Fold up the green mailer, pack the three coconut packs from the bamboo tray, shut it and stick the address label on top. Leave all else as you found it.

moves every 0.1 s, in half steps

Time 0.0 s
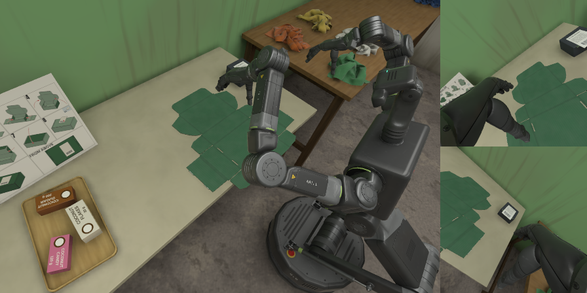C553 R626656479500600500424500565096t515488623i521606624m504606625r487607622l472604602e709639496 L535655424500600500577500436096t515512623i521394624m504394625r487393622l472396602e549646340

R502498498 L502498498
R502492498 L502492498
R505480497e489500504 L505478497e500500510
R505466495502500502500e487492506 L505462495502500502500e504492513
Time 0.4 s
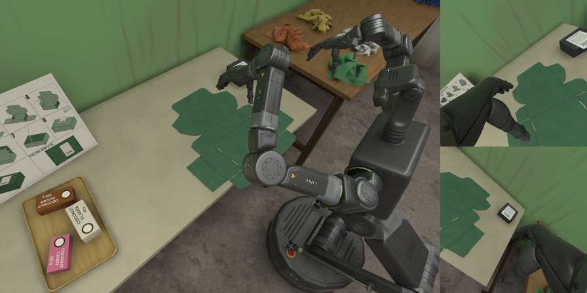C553 R626653479500600500424500565096t515488623i521606624m504606625r487607622l472604602e709639496 L535652424500600500576500436096t515512623i521394624m504394625r487393622l472396602e549646341

R505454495e490476500 L505452495e509480509
R505448495e490468497 L505448495e512470512
R503446496e488468496 L503448496500500500500e514468516
R498448500e493462493 L500448500e515466510
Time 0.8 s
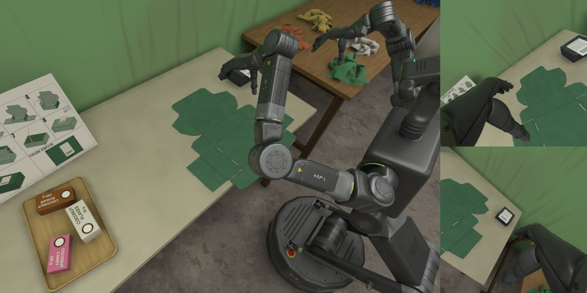C553 R627641478499600500424499565096t515488623i521606624m504606625r487607622l472604602e707632496 L536641423499600501576501436096t515512623i521394624m504394625r487393622l472396602e551640343

R498454500e497464493 L500454500e513464508
R500462498e499470494 L500462498e513470506
R502460498e501468494 L500462500e511468506
R502464498e503470494 L500464500e512470504
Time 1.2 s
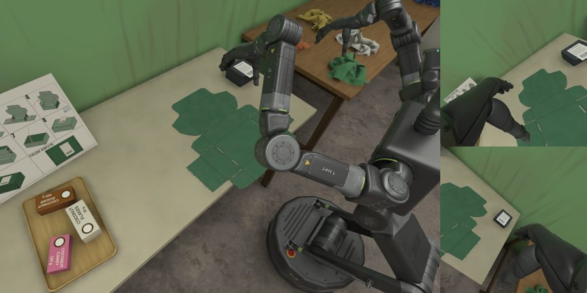C553 R627633478499600500424499565096t515488623i521606624m504606625r487607622l472604602e707624494 L535632424499600501577501436096t515512623i521394624m504394625r487393622l472396602e554632344

R500466498e501470494 L500464498e511472506
R500464500e499468494 L502464498e511470506
R500458500e499466494 L500460498e513468506
R500456498e499462494 L500458500e513464508
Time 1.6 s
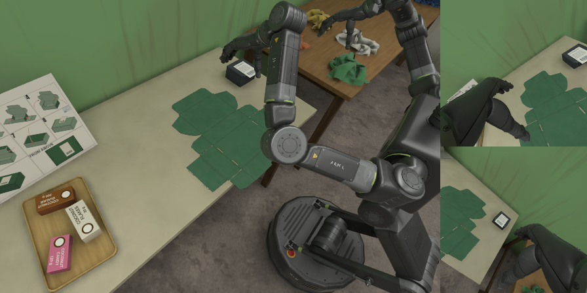C553 R626625478499600500424499565096t515488623i521606624m504606625r487607622l472604602e707617493 L535624424499600501577501436096t515512623i521394624m504394625r487393622l472396602e556626345

R500456498e499462494 L500458500500500500500e513464508
R498458500e497462493 L500458500e512466512
R498462502e497466493 L498462500e512470512
R498470500e499470496 L498472500498500500500e511476510
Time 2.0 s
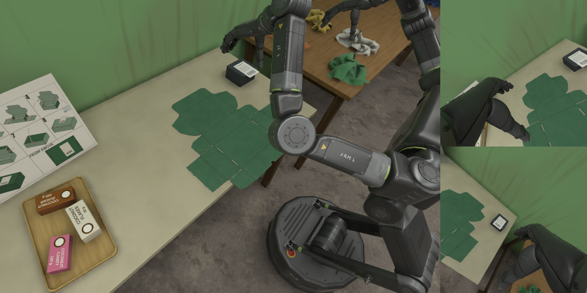C553 R626616479499600500424499565096t515488623i521606624m504606625r487607622l472604602e706609492 L535616424500600500576501436096t515512623i521394624m504394625r487393622l472396602e559618347

R500482500500500498500e498482498 L500484500e508490511
R500492500e494496499 Le504502511
L500500498
hold
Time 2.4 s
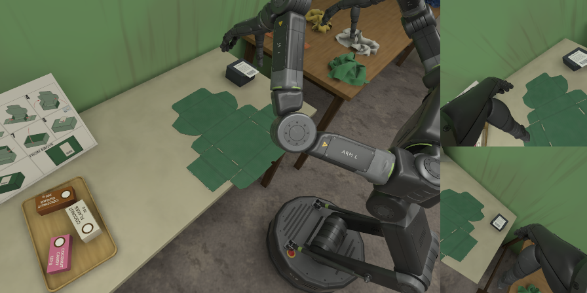C553 R626616479500600500424500565096t515488623i521606624m504606625r487607622l472604602e706607491 L535615424500600500576500436096t515512623i521394624m504394625r487393622l472396602e560618349

hold
hold
B500501500
B500506497
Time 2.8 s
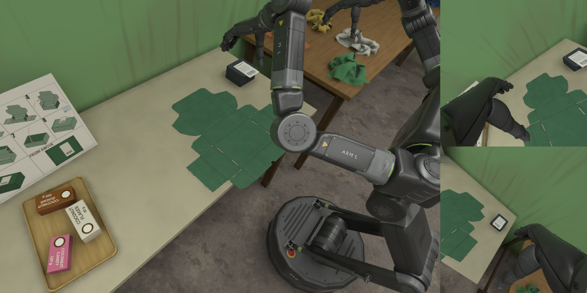C553 R626615479500600500424500565096t515488623i521606624m504606625r487607622l472604602e706607491 L535615424500600500576500436096t515512623i521394624m504394625r487393622l472396602e560617349

B499516492
R497498493500500500500 B499527486
L494498489 B498538481
L494498489502500498500 B498546477
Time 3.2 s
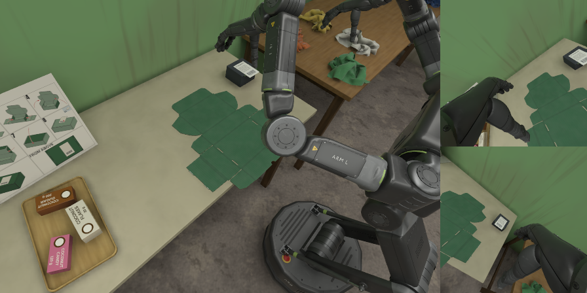C553 R623615471500600500427500568096t515488623i521606624m504606625r487607622l472604602e703607481 L529615421500600500573500432096t515512623i521394624m504394625r487393622l472396602e553617344

B498552473
B499557471
B499561469
B498562468
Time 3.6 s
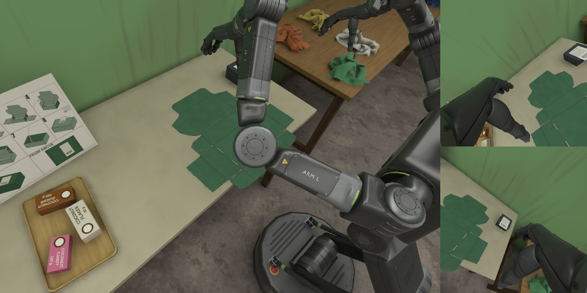C553 R616615456500600500433500575096t515488623i521606624m504606625r487607622l472604602e698607460 L519615415500600500567500425096t515512623i521394624m504394625r487393622l472396602e536617337

B498562468
B498559470
R502496498 B498556472
B498550475
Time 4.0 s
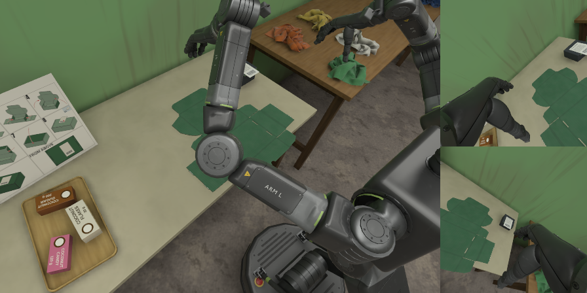C553 R608615441500600500441500580096t515488623i521606624m504606625r487607622l472604602e690607437 L507615408500600500560500420096t515512623i521394624m504394625r487393622l472396602e517617330

B499541479
B499532483
B499522488
B499512494
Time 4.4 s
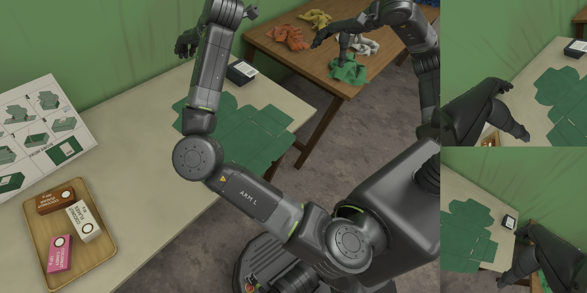C553 R603615434500600500444500583096t515488623i521606624m504606625r487607622l472604602e685608425 L501615406501600500556500417096t515512623i521394624m504394625r487393622l472396602e506617328

hold
hold
hold
hold
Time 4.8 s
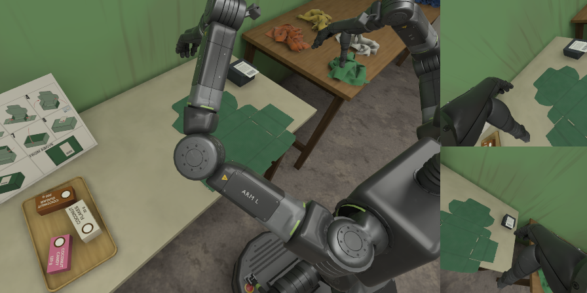C553 R604615435500600500444500583096t515488623i521606624m504606625r487607622l472604602e685607424 L502615407500600500556500417096t515512623i521394624m504394625r487393622l472396602e505617327

hold
hold
R497498495500500502500
R493500495495500505500
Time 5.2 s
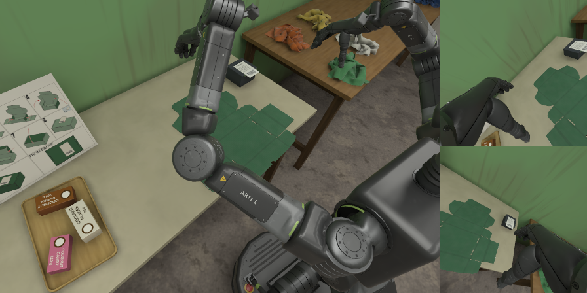C553 R603615434499600499444500583096t515488623i521606624m504606625r487607622l472604602e685607424 L501615406500600500556500417096t515512623i521394624m504394625r487393622l472396602e505617327

R483504491491498509500
R472504486486496514500
R463504480479496521500
R453504475472498526500
